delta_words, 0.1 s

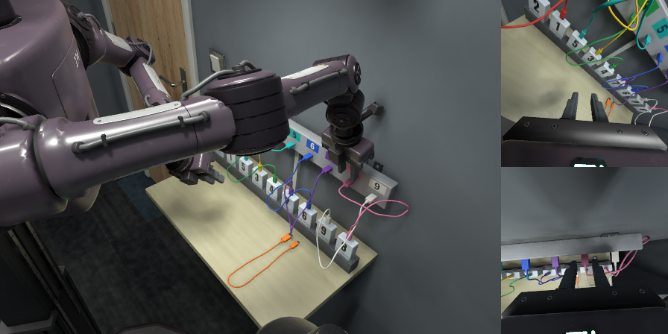R 236 548 650, 24 95 19, 63 0 -78, 28. L -96 635 721, 56 76 34, 82 -45 -36, 23. Base. Camera 796, 0 63 77, 100 0 0

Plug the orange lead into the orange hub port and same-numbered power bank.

R left 21 up 31 near 21 tipaway 1 L right 12 down 6 near 28 tipnear 11 ccw 12 tipright 4 B500500500
